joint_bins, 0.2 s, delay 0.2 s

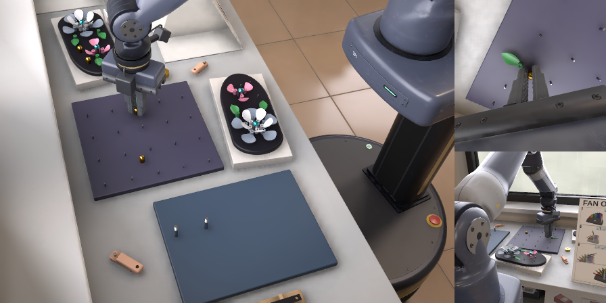R joints 14 68 58 0 54 -57, 626 -142 31, 0 0 -100, -68 73 0, 10. Torso joints 540. Base. Camera 863 580 815, -35 -53 -77, -88 47 7

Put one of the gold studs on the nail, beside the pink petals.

129 114 145 128 124 127 0 128 128 128 128
